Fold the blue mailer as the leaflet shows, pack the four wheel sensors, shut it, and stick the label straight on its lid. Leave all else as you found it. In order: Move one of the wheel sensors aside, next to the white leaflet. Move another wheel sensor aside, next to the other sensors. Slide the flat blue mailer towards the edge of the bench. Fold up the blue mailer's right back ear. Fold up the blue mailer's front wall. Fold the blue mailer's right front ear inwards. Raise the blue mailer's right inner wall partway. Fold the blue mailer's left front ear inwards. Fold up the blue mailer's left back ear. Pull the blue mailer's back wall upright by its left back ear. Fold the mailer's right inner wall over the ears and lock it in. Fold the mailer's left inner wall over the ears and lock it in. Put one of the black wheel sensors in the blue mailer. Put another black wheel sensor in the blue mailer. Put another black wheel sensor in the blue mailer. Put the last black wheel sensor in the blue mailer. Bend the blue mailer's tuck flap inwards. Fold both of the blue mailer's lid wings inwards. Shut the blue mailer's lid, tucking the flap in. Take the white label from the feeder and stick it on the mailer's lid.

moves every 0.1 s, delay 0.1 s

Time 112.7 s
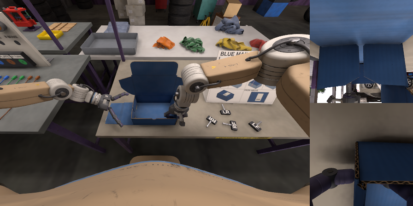C555 R526632314495600509400495498010t500485628i500512630e577537304 L460626325581559500499500600126t500601627i500398629e380552281 E500555

Lt500477516i500524515
Lt500481512i500520511
hold
hold
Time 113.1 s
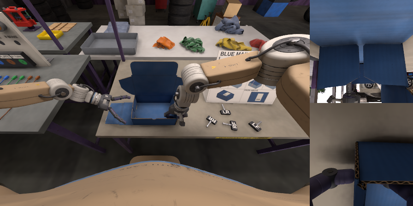C555 R526632314495600509400495498010t500485628i500512630e576537304 L460626325581559500499500600126t500579644i500420644e380552281 E500555

Lt500499501
Lt500499501i500503501
L500496493t500495500i500506501
L497492483
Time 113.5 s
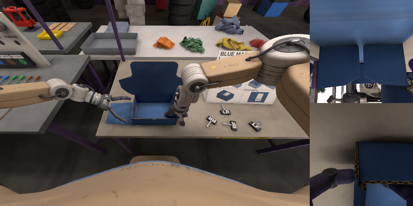C555 R526632314495600509400495498010t500485628i500512630e576537304 L460626325581559500499500600126t500574646i500426646e380552281 E500555

L496488477499499500500i500505500
L497486478498498500500t500497500i500504500
L498482481495496500500t500497500i500504500
L500477486492494499500t500497500i500504500
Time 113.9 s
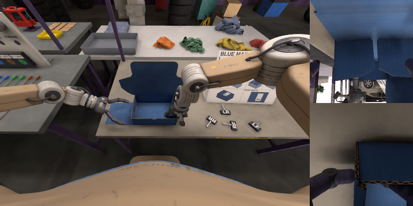C555 R526632314495599509400495498010t500485628i500512630e577537304 L458622318581559501498501600118t500568646i500433647e374550276 E500555

L503474490489492499500t500497500i500504500
L504474492488491499500t500497500
L506475495486490499500t500497500i500503500
L509474499484488498500t500497500i500503500
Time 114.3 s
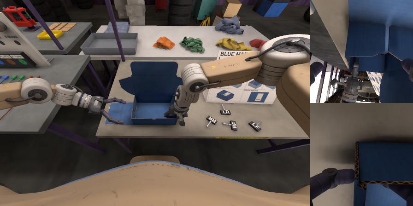C555 R526632314495600509400495498010t500485628i500512630e577537304 L459612313581558502486515598109t500564646i500438647e370546271 E500555

L512474501483487498500t500497500i500503500
L512474502483487498500t500497500i500503500e502491505
Rt500511496i500478484 L514477503483487498500t500502500i500503500
L518483505483487498500i500503500
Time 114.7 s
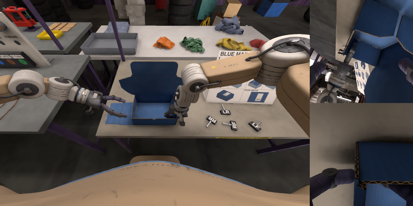C555 R526633314495600509400495498010t500485628i500512630e577537304 L462602314582557504470538587102t500560646i500441647e369543270 E500555

L522488506485488498500i500504500
L524491506486489498500
L525492506486489498500i500504500
L526492507485489498500i500504500
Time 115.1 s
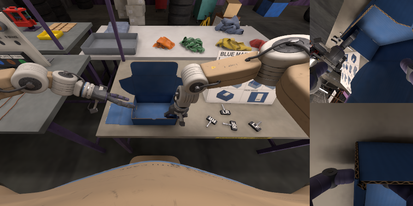C555 R526633314495600509400495498010t500485628i500512630e576537304 L471597316583555505457558570101t500563646i500445647e372543275 E500555

L526492507486489498500i500504500
L526493507486489498500i500504500
L525495507489491499500i500504500
L526497506491493499500i500504500
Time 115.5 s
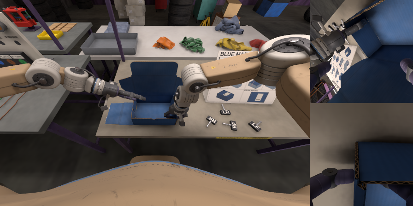C555 R526633314495600509400495498010t500485628i500512630e576537304 L481594320584554507449572548096t500563646i500450647e378544282 E500555

L527498506493495499500i500504500
L527499506494495499500i500504499e520501516
L527499506494495499500i500504498
L526499506494495499500i500505496
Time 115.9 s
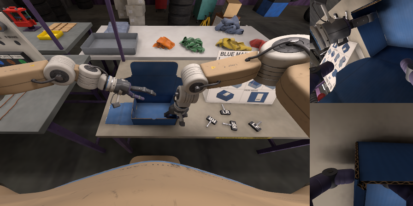C555 R526632314495600509400495498010t500485628i500512630e576537304 L492594323584554507447577535092t500563646i500454647e387545288 E500555

L526499506494495499500i500505493
L526500506494495499500i500505493
L525501505495496499500i500504493
L524502504496497499500i500504493
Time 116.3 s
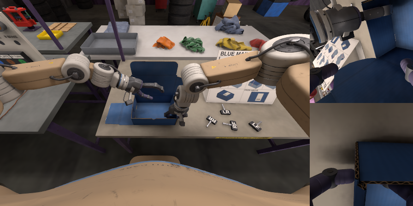C555 R526632314495599509400495498010t500485628i500512630e576537304 L503594326584554508446581523084t500563646i500462640e396547294 E500555

L522504504i500504493
L521507504i500505495
Rt500510496i500478483 L520508503500499500500i500505497
L520508503i500505499
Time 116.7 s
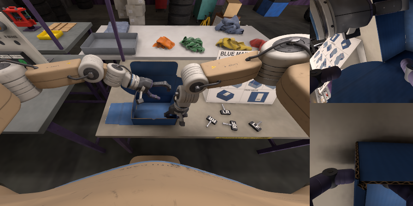C555 R526632314495599509400495498009t500485628i500512630e576537304 L513596329584553508446582519079t500563646i500468632e404549298 E500555

L520508503i500505500
L520508504i500505500
L519508504i500505500
L520508503i500505500
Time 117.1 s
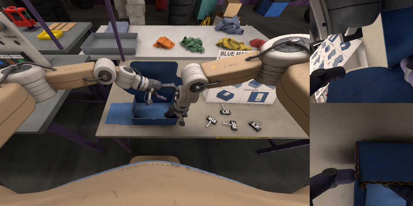C556 R526632314495599509400495498009t500485628i500512630e576537304 L521600330584553509446582518073t500563646i500473631e413552300 E500555

L520508503i500505500
L520508503i500505500
L520508503i500505500e524501502
L519508503i500505500
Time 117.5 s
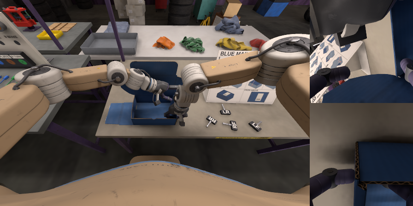C556 R526632314495599509400495498009t500485628i500512630e576537304 L530604332584553509446582518067t500563646i500479631e422555301 E500555

L515505502i500505500
R498501499 Li500505500
Li500505500
Rt500512495i500481486 Li500505500
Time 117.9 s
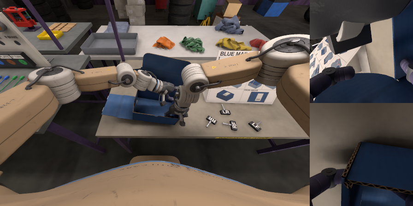C555 R526633314495599509400495499009t500484629i500509628e576537304 L535607334584554509445582518061t500563646i500485631e428555301 E500555

Li500505500
Li500505500
Li500505500
Li500505500
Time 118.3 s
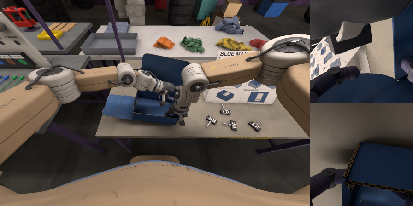C555 R526633314495599509400495499009t500484629i500509628e576537304 L535607334584554509445582518056t500563646i500491631e429555301 E500555

Lt500495501i500503498
Lt500487501i500508494
Lt500479501i500512490
L502498499t500478501i500513491
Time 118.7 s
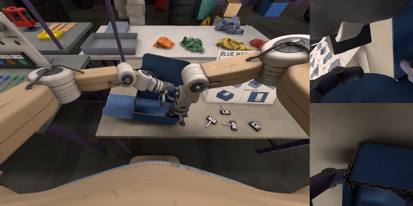C555 R526633314495599509400495499009t500484629i500510628e576537304 L535607334584554509445582518047t500561646i500496629e429555301 E500555

Li500508495
Rt500513494i500482486 Lt500487500i500504499
Li500502501
Li500501501
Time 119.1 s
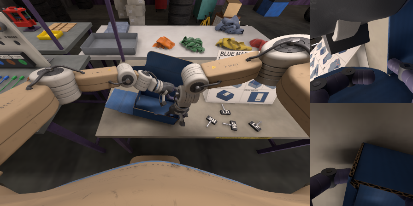C556 R526633314495599509400495499008t500484629i500509628e576537304 L535607334584554509445582518019t500544647i500508621e429555301 E500555

hold
hold
hold
hold
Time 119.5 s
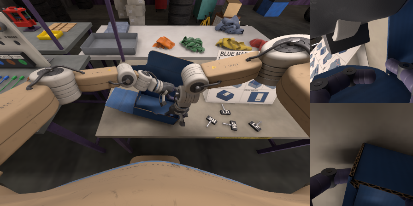C556 R526633314495599509400495499008t500484629i500509628e576537304 L535607334584554509445582518016t500542647i500509622e429555301 E500555

hold
hold
hold
hold
hold
Rt500513493i500483488
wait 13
Rt500514492i500483489
hold
hold
hold
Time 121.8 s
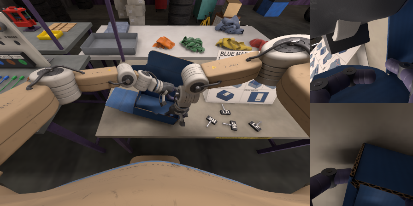C556 R526633314495599509400495499008t500484629i500509628e576537304 L535607334584554509445582518016t500542647i500509622e429555301 E500555

hold
hold
hold
hold
hold
hold
hold
hold
hold
Rt500514491i500484490
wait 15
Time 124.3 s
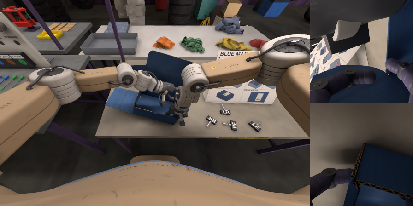C556 R526633314495599509400495499008t500484629i500509628e576537304 L535607334584554509445582518016t500542647i500509622e429555301 E500555

Ri500484491
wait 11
Rt500514490i500485492
hold
hold
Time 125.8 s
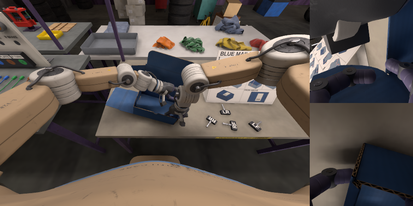C556 R526633314495599509400495499008t500484629i500509628e576537304 L535607334584554509445582518016t500542647i500509622e429555301 E500555

hold
hold
hold
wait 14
L497496498
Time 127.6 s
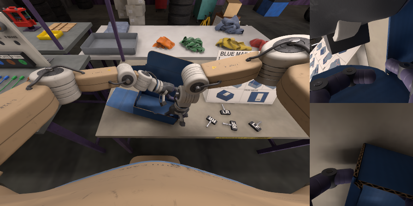C556 R526633314495599509400495499008t500485629i500509628e576537304 L535607334584554509445582518016t500542647i500509622e429555301 E500555

L494495498
L492495499
L493495498t500499500i500485504
Rt500516490i500481490 L492493499i500482504
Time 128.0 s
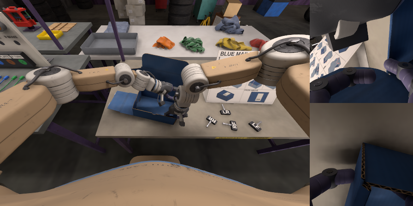C556 R526633314495599509400495499007t500486628i500510629e576537304 L533606334584553509446582519012t500538647i500509622e427555301 E500555

L492490499t500499500i500486502
L492490499t500519499i500478506
L492490499t500525499i500489506
L494490499i500500504
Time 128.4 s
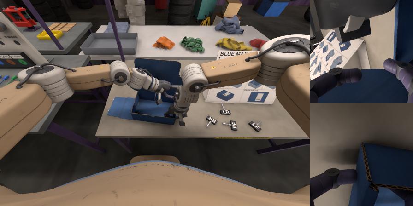C556 R526633314495599509400495499005t500488628i500510630e576537304 L530603334584553509446582518036t500543647i500490626e423554301 E500555

Rt500514491i500480489 L497491499t500511499i500503501
Li500505500
Lt500506500i500505500
Lt500506499
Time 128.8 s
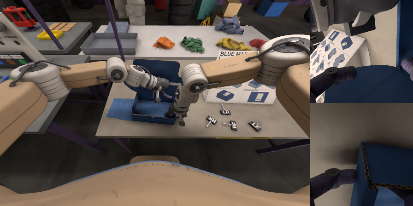C556 R526633314495599509400495499005t500488628i500510630e576537304 L529600334584553509446582518061t500565646i500487630e421552301 E500555

Ri500479487 Lt500504500i500505500
Lt500502500i500505500
Lt500494501i500502499
Lt500486502i500506496
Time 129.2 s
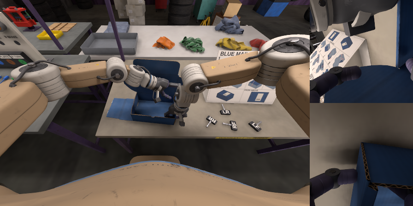C556 R526633314495599509400495499005t500488628i500510630e576537304 L529601334584553509446582518061t500571646i500493631e421552301 E500555

Lt500493499i500502500
Lt500497499
Lt500499499
hold
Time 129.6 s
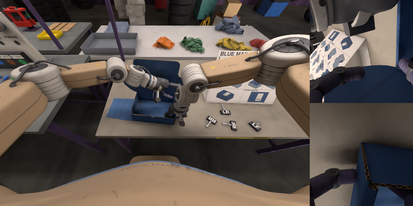C556 R526633314495599509400495499005t500488628i500510630e576537304 L529601334584553509446582518048t500561646i500496630e421552301 E500555

Lt500499500
Lt500501500
hold
L499498498
Lt500502501i500502499
L499498499t500493502i500509495
Lt500499499i500500501
Lt500501499i500497502
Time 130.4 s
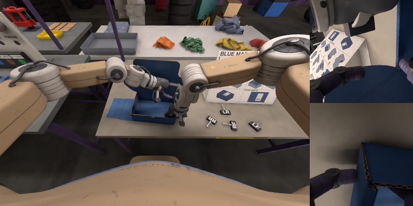C556 R526633314495599509400495499005t500488628i500510630e576537304 L529600334584553509446582518044t500560647i500499629e421552301 E500555

hold
Lt500501500
Li500499500
Lt500502500i500500499
Rt500513492i500479486 Lt500495501i500507495
Lt500486502i500513491
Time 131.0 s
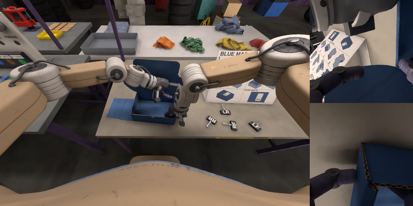C556 R526633314495599509400495499005t500488628i500510630e576537304 L528600334584553509446582518048t500561646i500496630e421552301 E500555

Lt500503499i500499501
Lt500504498i500494504
Lt500506498
Lt500501499
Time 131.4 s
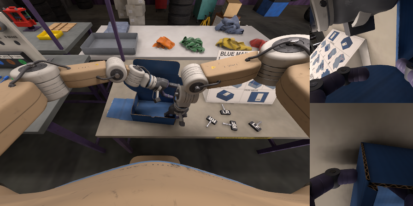C556 R526633314495599509400495499005t500488628i500510630e576537304 L528600334584553509446582518042t500559646i500500628e421552301 E500555

Lt500502500
Lt500502500
Lt500505501i500501500
Lt500496503i500507496
Lt500486503i500513491
Lt500481502i500515489
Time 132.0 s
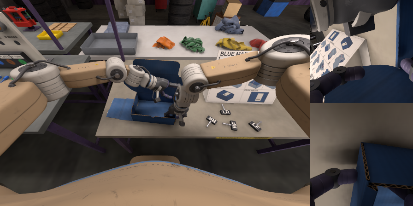C556 R526633314495599509400495499005t500488628i500510630e576537304 L529600334584553509446582518047t500562647i500498629e421552301 E500555

Ri500478485 Lt500486501i500510493
Lt500491499i500504498
Lt500516497i500485510
hold
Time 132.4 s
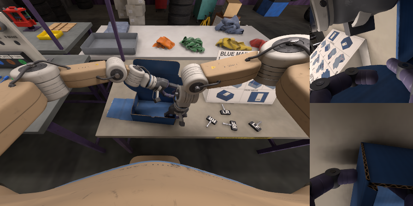C556 R526633314495599509400495499005t500488628i500510630e576537304 L529600334584553509446582518015t500543649i500512620e421552301 E500555

Lt500516498
Lt500507499
Lt500504500
Lt500503500
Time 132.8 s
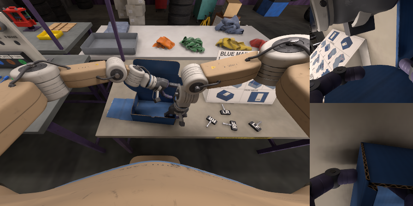C556 R526633314495599509400495499005t500488628i500510630e576537304 L529600334584553509446582518049t500562646i500496630e421552301 E500555

Lt500501502i500504498
Lt500491503i500511493
Lt500481503i500516489
Lt500482502
Lt500488500i500506496
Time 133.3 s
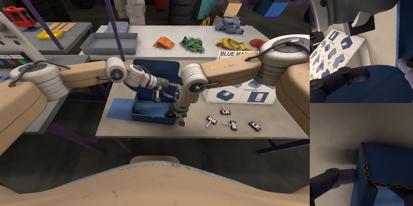C556 R526633314495599509400495499005t500488628i500510630e576537304 L529600334584553509446582518033t500555649i500505624e421552301 E500555

Lt500494499i500501500
Li500499502
hold
Rt500512493i500478484 Li500500501
hold
hold
Li500500499
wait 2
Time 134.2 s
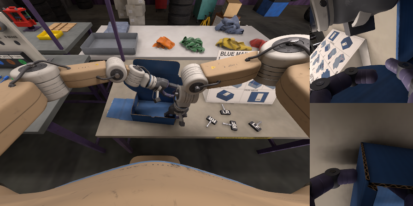C556 R526633314495599509400495499005t500488628i500510630e576537304 L529600334584553509446582518014t500542649i500511621e421552301 E500555

hold
Li500500501
hold
hold
hold
Li500500499
hold
hold
Ri500478483
Li500500501
hold
hold
hold
Li500500499
hold
hold
hold
Li500500501
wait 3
Li500500499
Rt500512494i500477482
hold
hold
Li500500501
hold
Lt500499499i500499501
L499498499t500499498i500486510
L498497499t500500495i500464517
L498497499t500499493i500453517
L498497498t500501495i500463510
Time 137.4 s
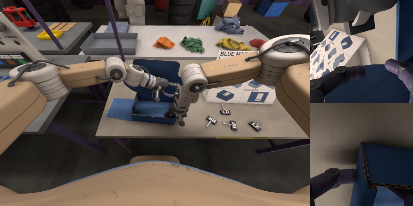C556 R526633314495599509400495499005t500488628i500509630e576537304 L528600334584553509446582518035t500541645i500489635e420552301 E500555

Lt500500497i500479503
Lt500500498
Lt500500499
hold
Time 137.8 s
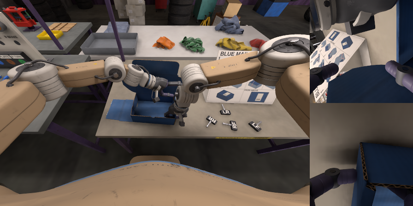C556 R526633314495599509400495499004t500488629i500509630e576537304 L528600334584553509446582518063t500540641i500461641e420552301 E500555

L501499499t500497497i500504494
L502500499500501500500t500495494i500504493
L503500499t500496494i500504493
L504501498500501500500i500504494
L504501498500501500500t500499498i500505496
